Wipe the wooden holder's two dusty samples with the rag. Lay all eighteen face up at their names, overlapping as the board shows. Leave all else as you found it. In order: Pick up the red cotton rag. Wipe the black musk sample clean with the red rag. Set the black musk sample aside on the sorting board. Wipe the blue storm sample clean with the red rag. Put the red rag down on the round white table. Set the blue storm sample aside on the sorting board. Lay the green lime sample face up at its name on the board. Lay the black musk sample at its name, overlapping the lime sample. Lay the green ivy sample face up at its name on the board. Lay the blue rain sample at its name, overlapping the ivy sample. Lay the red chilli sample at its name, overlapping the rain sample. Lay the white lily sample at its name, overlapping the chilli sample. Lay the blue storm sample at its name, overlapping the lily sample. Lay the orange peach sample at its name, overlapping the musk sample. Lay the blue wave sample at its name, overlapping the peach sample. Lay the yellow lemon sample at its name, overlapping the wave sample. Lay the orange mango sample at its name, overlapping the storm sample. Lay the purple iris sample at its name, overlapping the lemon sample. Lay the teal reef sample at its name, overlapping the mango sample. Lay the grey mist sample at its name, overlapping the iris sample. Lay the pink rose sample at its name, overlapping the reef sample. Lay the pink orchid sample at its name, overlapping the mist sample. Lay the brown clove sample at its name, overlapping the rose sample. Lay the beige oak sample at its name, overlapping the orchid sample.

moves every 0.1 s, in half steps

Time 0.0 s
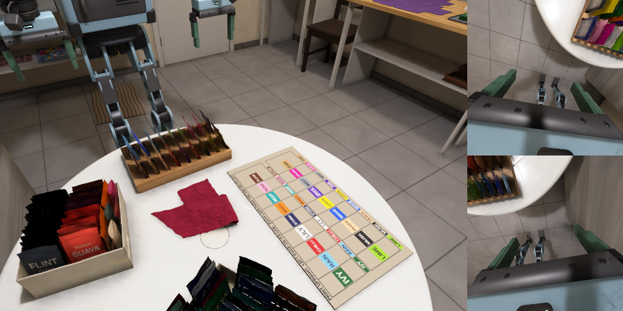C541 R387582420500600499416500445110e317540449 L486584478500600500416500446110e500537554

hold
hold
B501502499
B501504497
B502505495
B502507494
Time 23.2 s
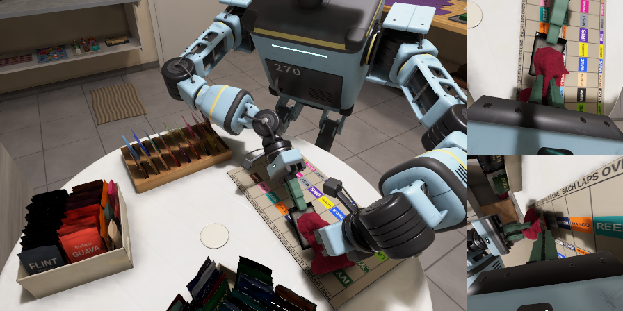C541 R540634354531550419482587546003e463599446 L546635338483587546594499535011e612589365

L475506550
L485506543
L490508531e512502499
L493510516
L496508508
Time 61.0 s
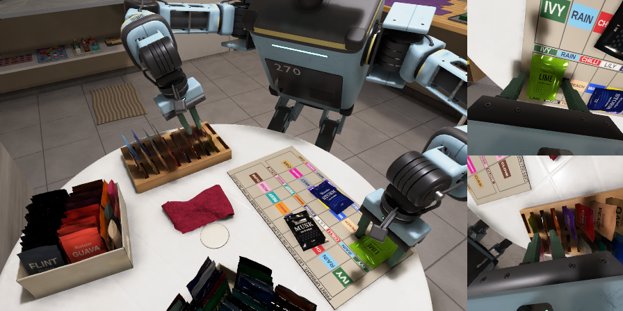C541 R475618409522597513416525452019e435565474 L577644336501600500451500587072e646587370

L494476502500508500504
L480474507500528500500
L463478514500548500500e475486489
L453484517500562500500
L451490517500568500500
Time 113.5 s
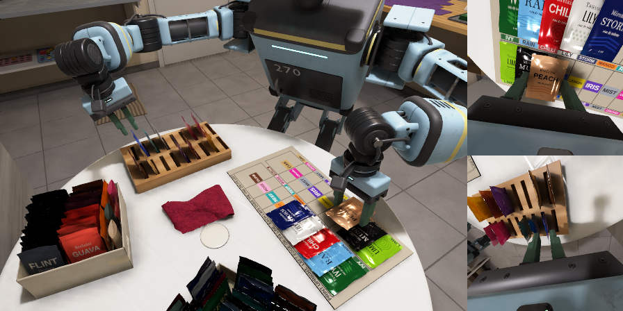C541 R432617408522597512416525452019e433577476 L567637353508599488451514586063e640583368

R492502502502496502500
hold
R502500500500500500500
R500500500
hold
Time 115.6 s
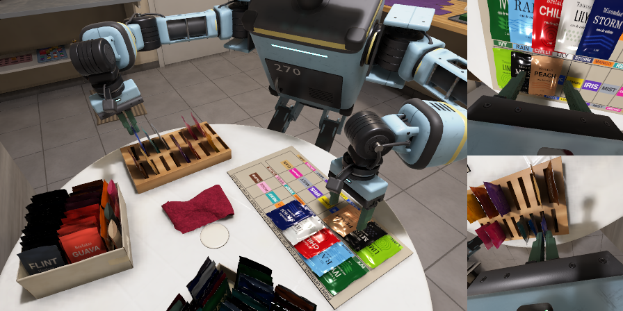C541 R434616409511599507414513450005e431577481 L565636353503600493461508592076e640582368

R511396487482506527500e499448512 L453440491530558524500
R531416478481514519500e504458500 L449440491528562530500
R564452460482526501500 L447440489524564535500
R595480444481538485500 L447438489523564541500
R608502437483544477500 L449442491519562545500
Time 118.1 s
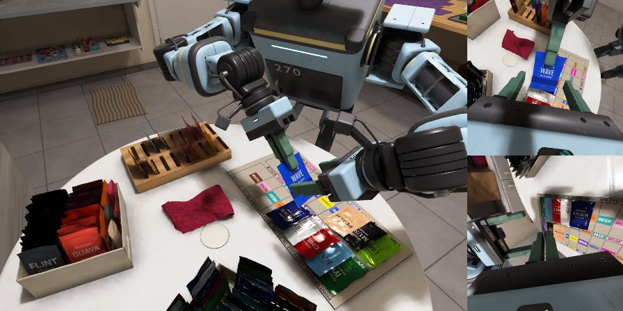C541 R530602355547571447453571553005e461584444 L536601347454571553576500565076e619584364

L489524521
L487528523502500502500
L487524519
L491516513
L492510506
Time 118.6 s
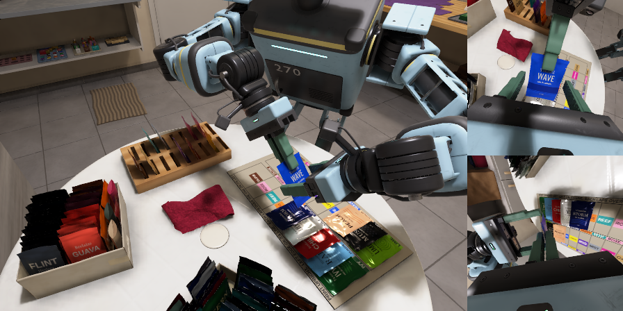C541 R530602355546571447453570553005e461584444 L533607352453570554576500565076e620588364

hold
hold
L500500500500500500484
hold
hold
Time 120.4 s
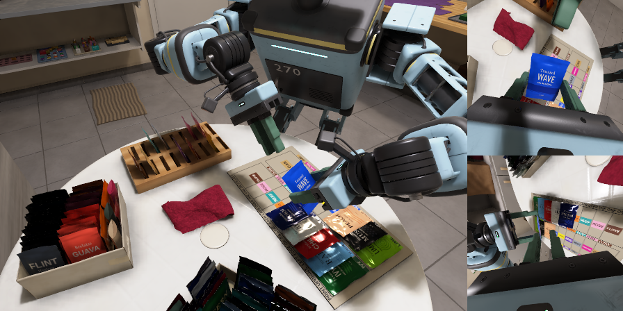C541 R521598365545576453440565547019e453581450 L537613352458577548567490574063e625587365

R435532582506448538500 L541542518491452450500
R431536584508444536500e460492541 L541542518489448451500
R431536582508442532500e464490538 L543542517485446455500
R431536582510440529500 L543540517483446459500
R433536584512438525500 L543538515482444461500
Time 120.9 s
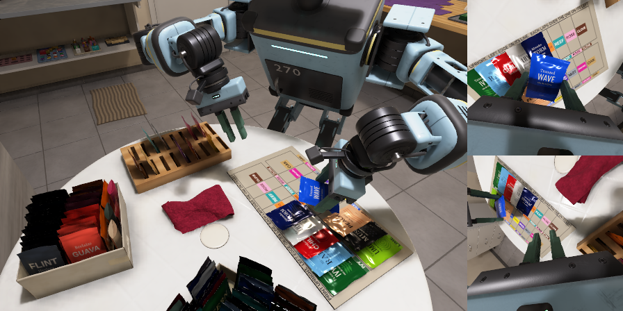C541 R504607385537590476410541514019e443580461 L548624356477594524522481596063e634583366

R431536584513438521500 L543538515478440463500e514486503
R433534582513438517500 L543538515476440469500e508486502
R435532578515440513500 L541536516474444474500
R444528568515448509500 L535530514477452479500
R457518551510460507500 L527520510481462485500
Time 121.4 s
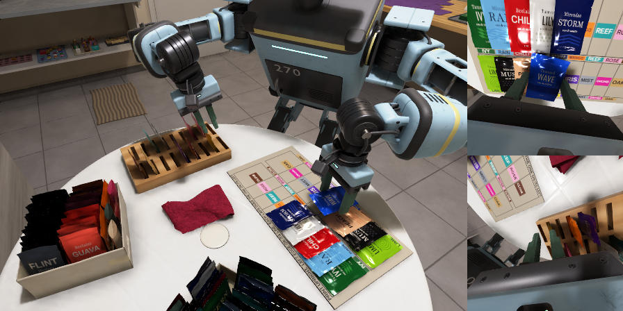C541 R486615407526596504410526465019e436583471 L559634361500600496466504594063e636581366

R474512532508474504500 L518514507487474491500
R487508515504488502500 L508508504494488494500
L502504502498496498500
hold
L500500500500500500500
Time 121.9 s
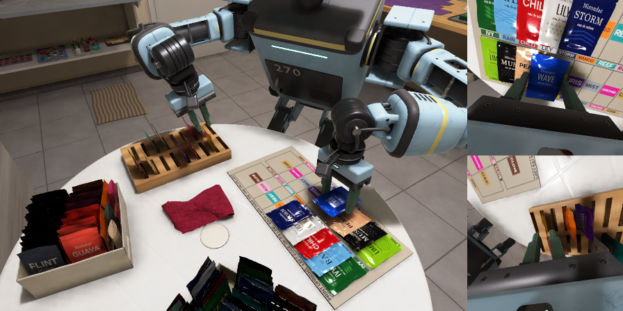C541 R481618413522597513416526452019e435583473 L562637362507599488451514586063e635582366

R500500500
hold
hold
R502508502e500496500 L500510502
R506516502 L500522504498500500500
R508526504 L500526502
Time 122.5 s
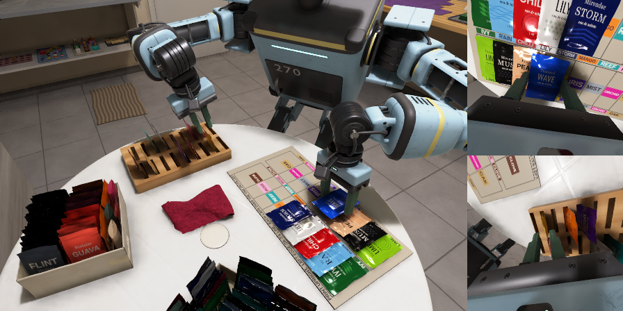C541 R482620413522597513416525452019e435583473 L562640362508599487452515586063e635583366

R508532504502500500500 L500524498
R506530504 L500518498
R504522504500500500487 L500510498500500500510
R502514504 L500502498500500500509
L500502502
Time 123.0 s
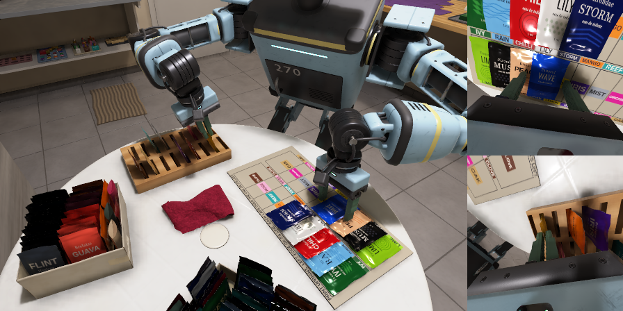C541 R483626414522597513416526452005e435587474 L562643362507599487451515586072e635585366

hold
R500498500 L500500500
R500480500496500506500 L498486500502502500500
R498452498491500515500 L494466496506510504504
R498418496486498525500e503432490 L481450489515528511500
R498396494484500531500e505404492 L469442482525548518500
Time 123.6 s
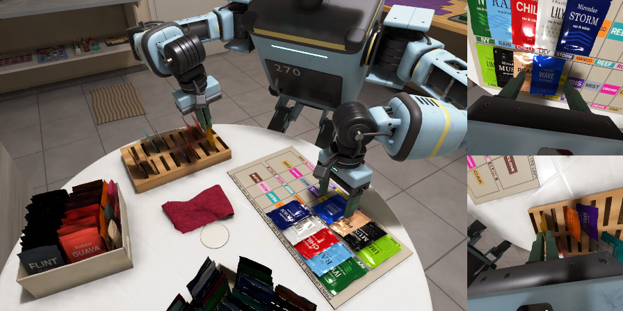C541 R483616414512599507414514450005e435579473 L560636361503600493460508591076e636583366

R505398486482508527500e513394491 L459438479530560524500
R518416473479518519500e519410489 L456440477528564530500e494494498
R541450447478534499500e524452474 L454442477524564537500e488498497
R561482422477550479500e526494460 L456442477523562541500
R571498409478558467500e527522454 L454438475519562543500
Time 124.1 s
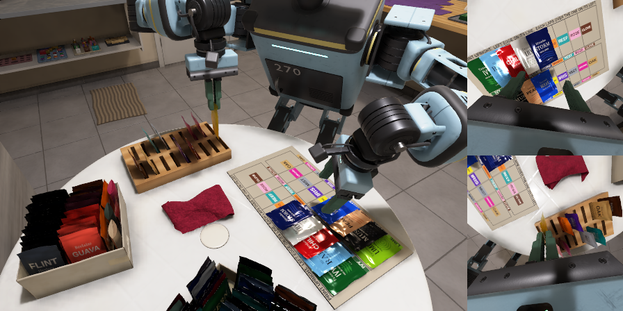C541 R491598402503599487404499473005e440562467 L549620355478595523520481596076e633581366

R574504405480560461500 L456438475515560547500
R574510405483560457500 L458440477511556551500
R576510403485560455500 L460442476509552552500
R576510403489558453500 L467452480507540544500
R576510405491554448500 L475464486502528534500
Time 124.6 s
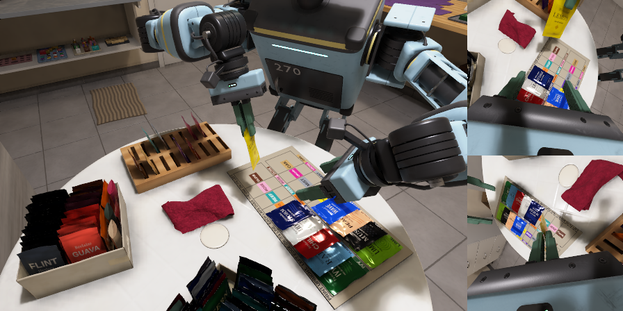C541 R510599379525591466408533521005e450571454 L539605349458577548567491573076e622583364

R574510407493552446500e538542462 L486480493501516522500
R569510414497546450500e538536466 L494492496501506510500
R556508430497536458500
R539508450498526468500
R520502471499516480500
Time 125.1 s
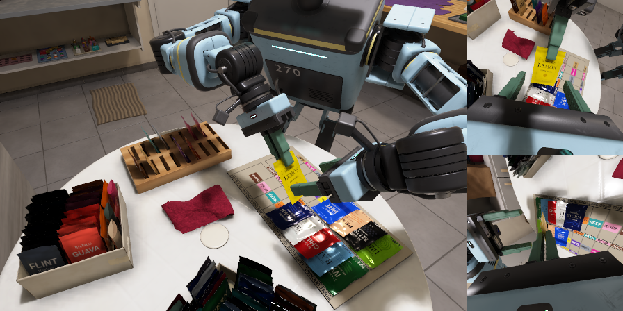C541 R528602357544574449446567551005e460580445 L536601347453571553575500566076e619584364

R509502487499506490500
R504500496500502496500
hold
L500500500500502500500
hold
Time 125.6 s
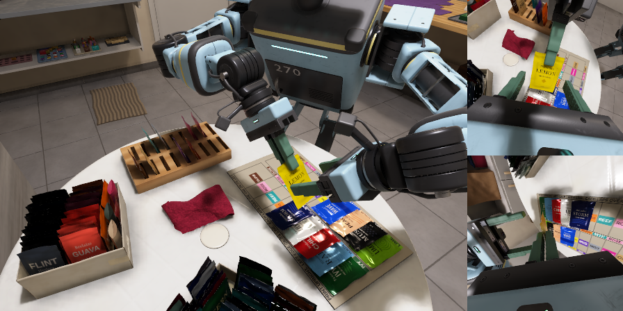C541 R530602355547571447454570554005e461581445 L536601347454571553576500565076e619584364

L500500500500500500500
hold
L500502502
L495514508502500500500
L489526515
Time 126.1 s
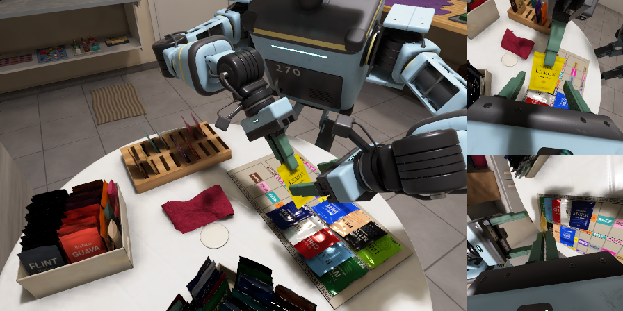C541 R530602355547571447454571554005e460581445 L535603348454570554576499565076e619584364

L485530519502502500500e500512502
L485524519e500508502
L489516513
L494510506
L498504502
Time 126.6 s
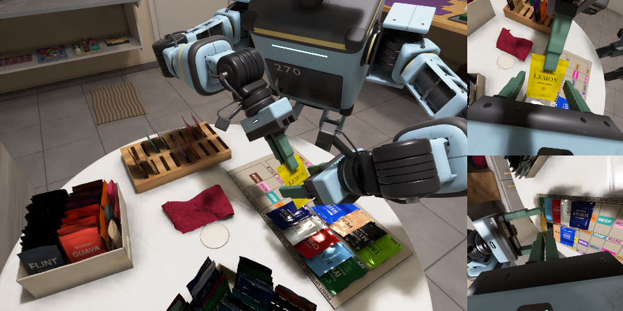C541 R530602355547571447454570554005e461581445 L532608352454570555576499565076e619587364

hold
L500500500500500500484
hold
hold
hold
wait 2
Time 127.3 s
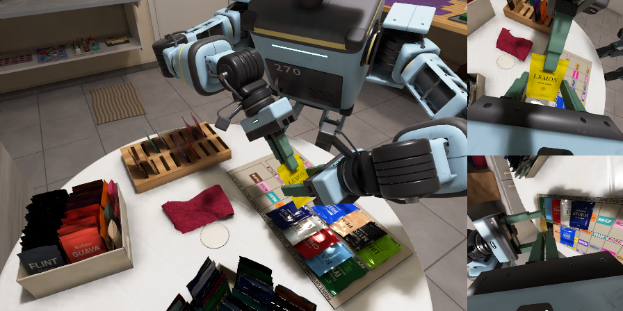C541 R530602355547571447454570554005e460581445 L532608352454570555576499565063e619587364

R500500500500500500514
hold
hold
hold
R494492506 L502502498
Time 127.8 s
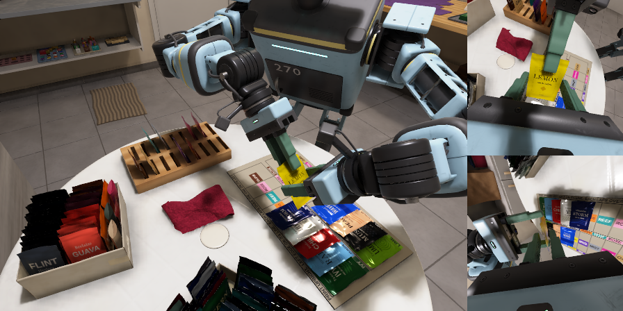C541 R530602355547571447454570554019e460581445 L532608352454570555576499565063e619587364

R485480517 L506508494
R464478534500490508500 L512518495500492492500
R439490554501474522500 L520528505499482480500
R420508569502460534500 L527536514496472466500
R407526578504448540500e451488547 L532542524493460454500
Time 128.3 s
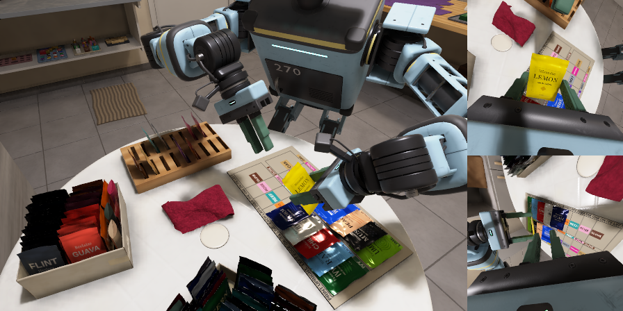C541 R515600368543580458431559541019e451579452 L537615353460579546563487577063e624587365

R403538580508440540500e457490545 L534542530491452450500
R401540580510436535500e461496545 L536540532487450451500
R401540582510432533500 L536540532485446455500
R399538582512430529500 L536538530483444459500e516476501
R401538580513430523500 L536538530482442461500
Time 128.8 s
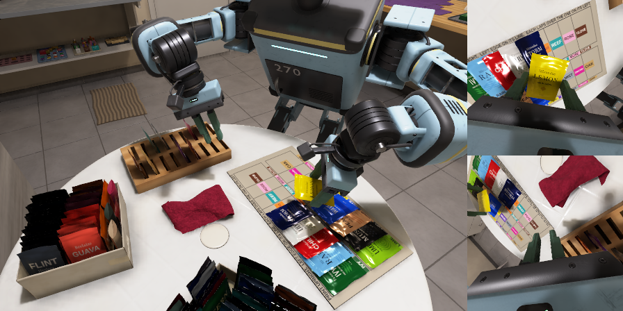C541 R487610390532594489405531492019e441578464 L547626362482597518509483598063e632582366

R401536578515432519500 L536538532478442465500
R412532570515438515500e482500529 L536536532476442469500
R431524558515450509500e487496521 L534534528474442474500
R452516539510466505500 L530528524475450480500
R475510520506482502500 L523522519481462485500
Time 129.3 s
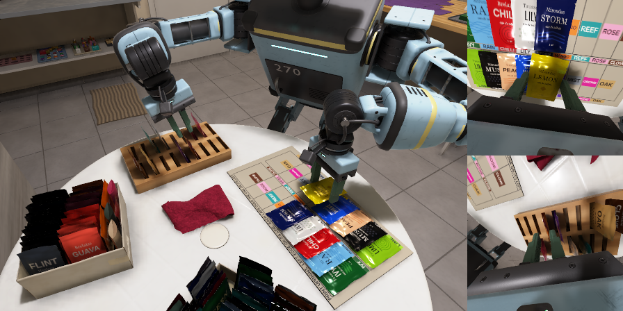C541 R469617404523597511415525454019e436579471 L555635369502600493462507592063e631580365

R490506507 L515514513487474491500
L506508508494486494500
R500500500500500502500 L502504504
hold
hold
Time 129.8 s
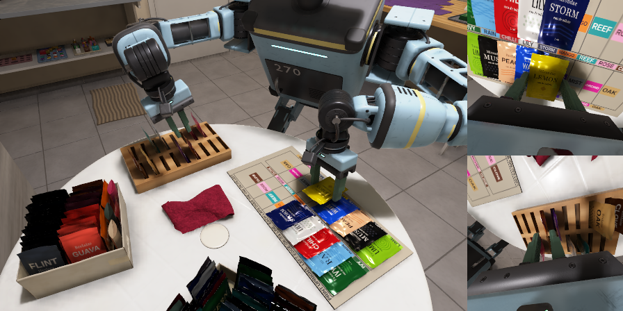C541 R468617405522597513416525452019e436579471 L557637371508599488451514586063e629581365

hold
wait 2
R502510502 L500510500
R506522504 L498520502
R506530504 L498526500
R506532504 L500524498
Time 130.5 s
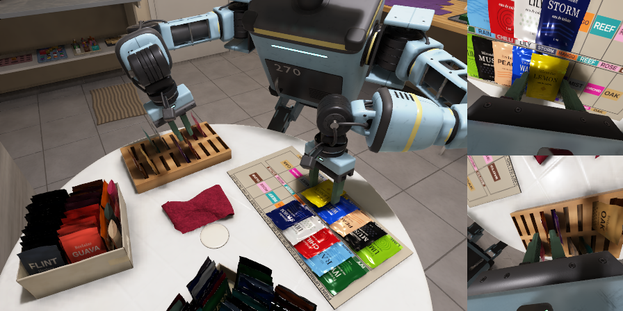C541 R469620406522597513416525452019e435581472 L557640371508599488451514586063e629583365

R506530504 L502516498
R506522504500498498487 L502508498498500502510
R504512502 L500504500498500500509
R502506500500500500500 L500502500500500500500
hold
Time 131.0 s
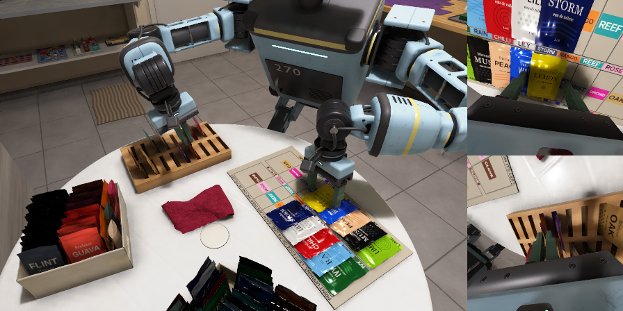C541 R470626406522597513416526452005e435584473 L557643370507599487451515586072e629584365

R500498500500500502500 L500498500
R500480500496500506500 L498484498502504500500
R500454498493500514500 L496466494506510504504
R496420498488500525500e498446502 L485450483515528511500
R500396496482500531500e502416502 L474442472525548518500
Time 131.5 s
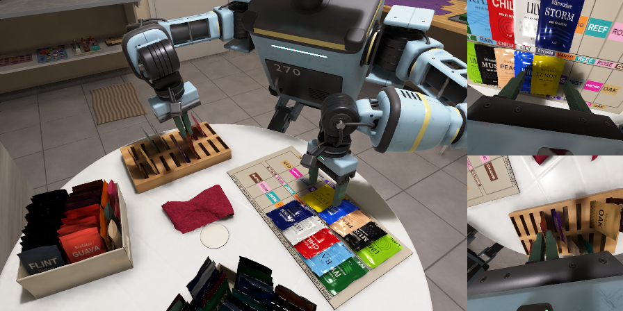C541 R470617406512599507414514450005e435578473 L556636369502600493460508591076e631581365

R507396488480508527500e508410500 L468440466530558524500
R522414475479518517500e515430489 L464440462528564530500
R551452453480534499500 L462442462524564537500
R576482431479550479500 L464440462523564541500
R589500420478558467500 L466440462519562543500
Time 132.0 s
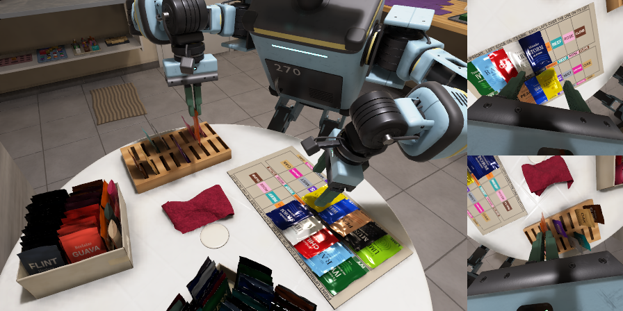C541 R480598396503599486404500473005e440564467 L546619359477594524520481596076e632581365

R595504418480560461500 L463440460515560547500
R597506418483560457500 L466440462511556551500e466504494
R599508416485560455500 L468442464507552552500
R597510416489558451500 L474450470505540544500
R597510416491556448500 L481464477502528534500
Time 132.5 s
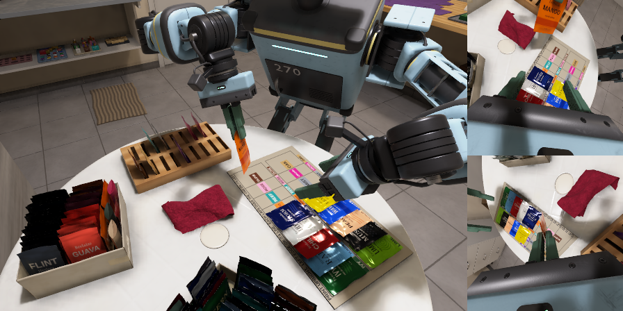C541 R505599376525591466408533521005e449572455 L538604349458577548567491573076e622582364

R593510418495552446500 L487480487501516522500
R589508422497546448500 L496490494501508510500
R570508438497536458500 L498498498
R551504455498526468500e527524480
R528502474499516480500e513512491
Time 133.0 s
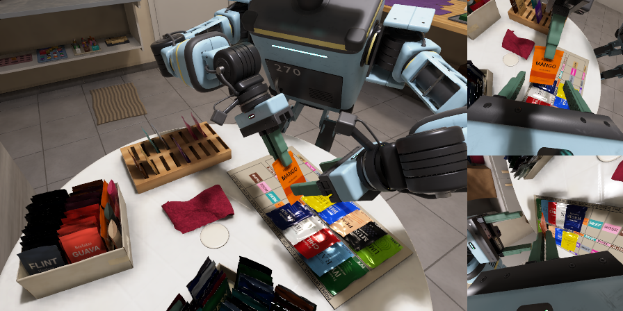C541 R528601356545573448449569552005e460582445 L536600347454571554576500565076e619583364

R511502489499506490500
R502502496500502496500
hold
R500500500
hold
hold
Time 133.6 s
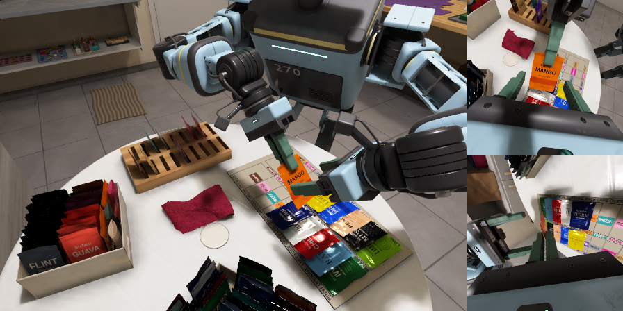C541 R530602354547571447454571554005e461583445 L536600347454571553576500565076e619583364

L495514508502502502500
L489528515
L485530517
L485524517
L489516515
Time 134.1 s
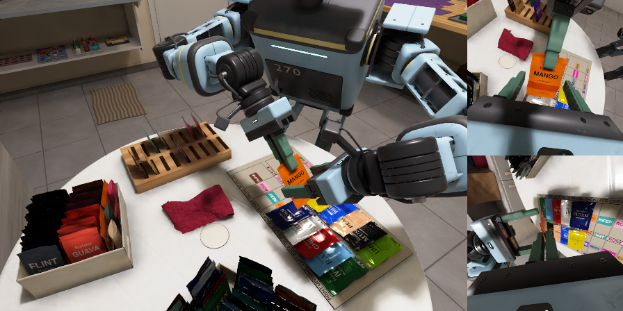C541 R530602355547571447454571554005e461583445 L533607351454570554576500565076e619587364

L494510506
L498504502
hold
hold
L500500500502500500484
hold
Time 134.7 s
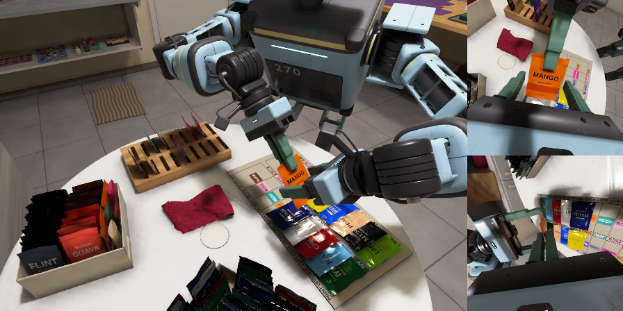C541 R530602354547571447454571554005e461583445 L532608351454570555576500565076e619587364

hold
hold
hold
hold
R500500500500500500514
hold
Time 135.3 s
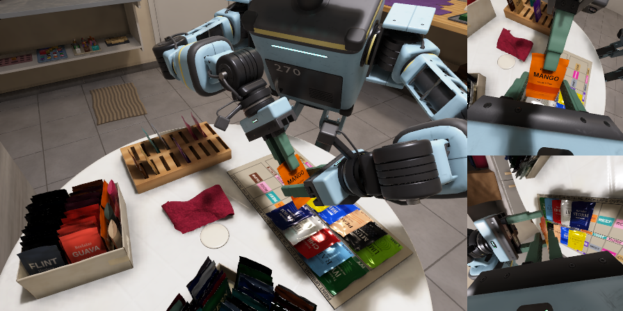C541 R530602355547571447454571554019e461583445 L532608351454570555576499565063e619587364

hold
hold
R496494504 L502502498
R489482513 L506508494
R470478528500494506500 L506518496498494492500e508494500
R447484545501482516500 L504528502497484478500
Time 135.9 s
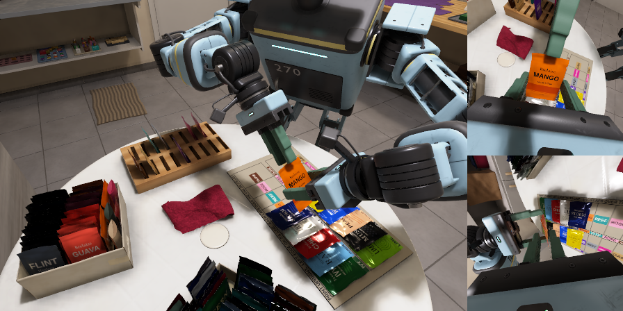C541 R527599358546572448452570553019e458581447 L533610350454571554575498566063e620587364

R425500557502470526500 L501534510496472466500
R412520562504456534500 L495540518493460454500
R406532564506448536500e460490539 L493542524491452450500
R402536566506444536500e464490536 L492542527487448451500
R402534566508442534500e468494536 L494542526485444455500
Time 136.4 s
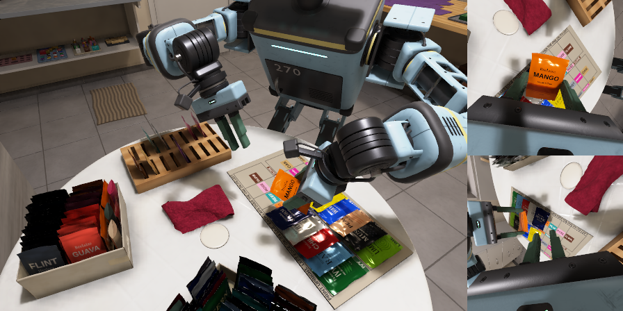C541 R503603374539586467417549527019e446579457 L532620355471590533539480590063e620583364

R402536566510440529500e472498534 L493540524483442459500
R402534566512440525500e476502532 L493540524480442461500
R402534566513440521500e478502531 L493538524478442465500
R404532564513438517500e482498525 L493536524476440469500
R410530562513440513500 L493534522474442474500
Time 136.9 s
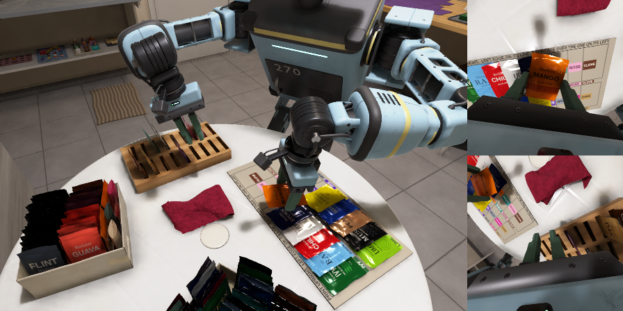C541 R476613392529596496406528478019e439579466 L530631362494600504480495598063e611578364

R423526553513450511500 L495528520475450480500
R438520542510462507500 L497524516479462485500
R461512524506474504500 L499514510485474491500
R481506511504486502500 L498506504494486496500
R494502504 L500502502
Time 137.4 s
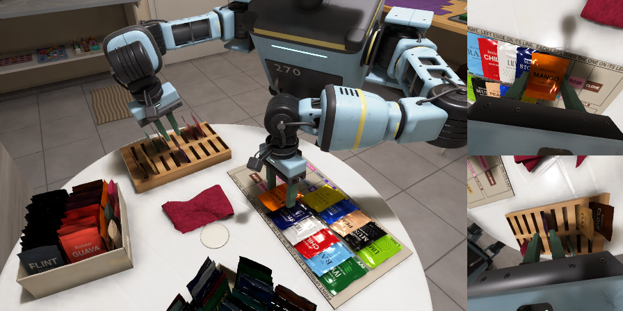C541 R461617401522597512416525451019e437580469 L529637366507599487451514586063e602578365

L500502500500500500500
R500500500 L500500500
hold
hold
hold
R504512502 L498510504
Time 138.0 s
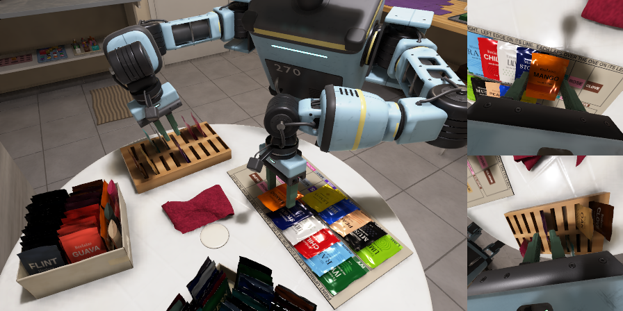C541 R461617401522597512416525451019e437580469 L529637366507599487451515586063e602578365

R506522504500500502500 L498522506e498504500
R506530504 L500528502
R508532504 L500524498
R506530504 L500516498
R506524504500500500487e498504504 L500508500500500500510
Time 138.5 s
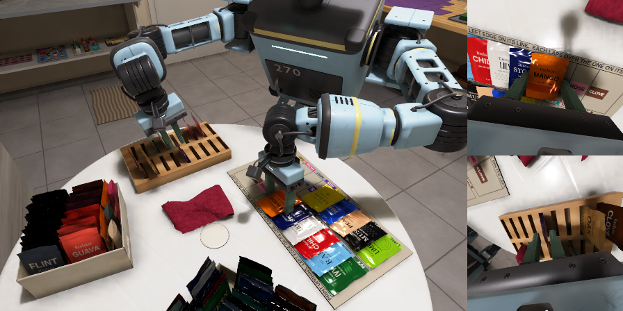C541 R463625402521597513416525452019e436584470 L529642366507599488451514586063e601580365

R504514502 L500504500500500500509
hold
hold
R500498500 L502500500
R500478500496500506500 L502486498502504500500
R498452498493500514500 L502466496506510502504
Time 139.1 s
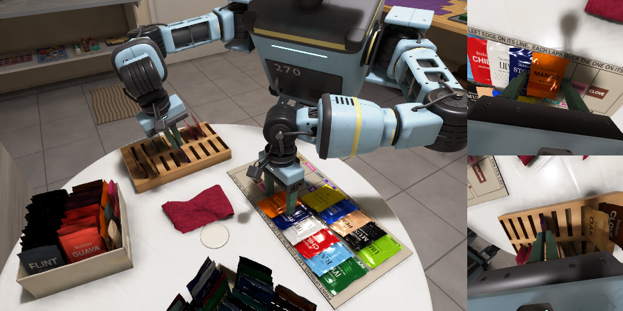C541 R463625403520597512416523451005e436583471 L529642366507599488452514587072e602580365

R498416498488500525500 L505450486515528511500
R500394496482502531500e498418508 L509442475525546518500
R511396487480508527500e504412506 L510440471530558524500
R529416476479518517500 L510440469528564530500
R559454454478536497500 L510442469524564537500
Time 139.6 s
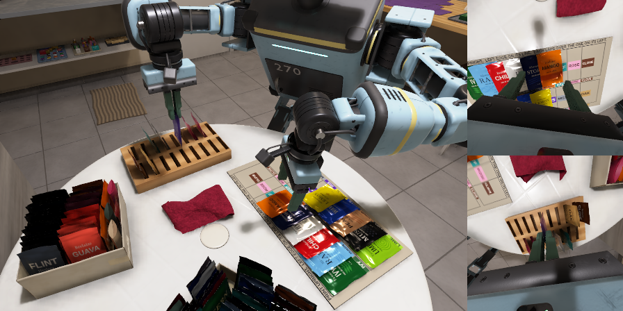C541 R466600400497600494410495456005e437565471 L531626360488599511494489599076e614578364

R586486435477552479500 L510442467523564541500
R602502426480558467500 L510440467519562543500
R605504423482560461500 L510438467515560547500
R605508423483558457500 L510438469513556551500
R605508423485558455500 L510442471509552552500e504506500
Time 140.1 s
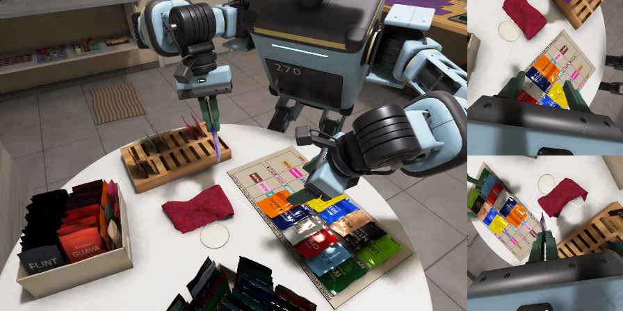C541 R493599381518594472402520507005e445570459 L534609351463583541555484582076e621582364

R605510423489556453500 L509452475505542544500
R604510425491554450500 L507462482502528534500
R602510426493552448500e540536461 L503478490501516522500
R596508430495548448500 L502492496501508510500
R579506443497536456500
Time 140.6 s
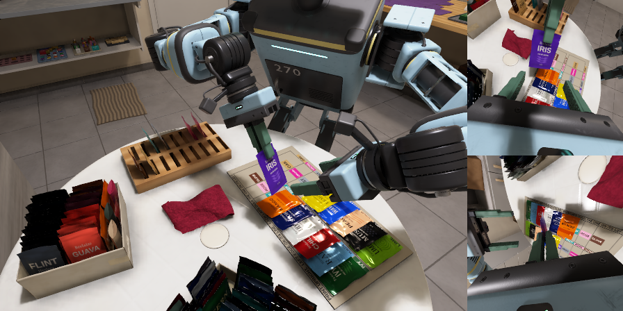C541 R521601361540578452436561546005e456580448 L536601347453571553575500566076e620583364

R558504458500526466500
R531504476501514482500 L500500500
R513502489500506492500
hold
hold
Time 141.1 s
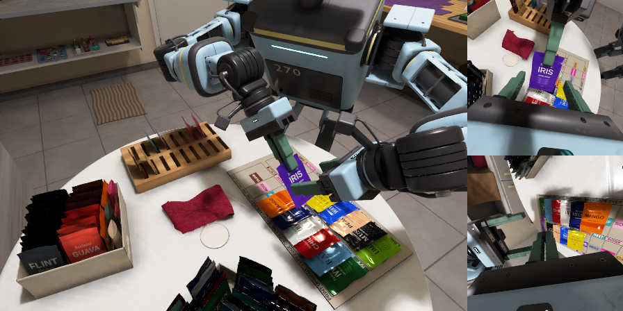C541 R530602355546571447453570554005e461584444 L536601347453571553576500566076e620583364

hold
L493514508502498502500
L483528519504498504500
L481532521
L483526519
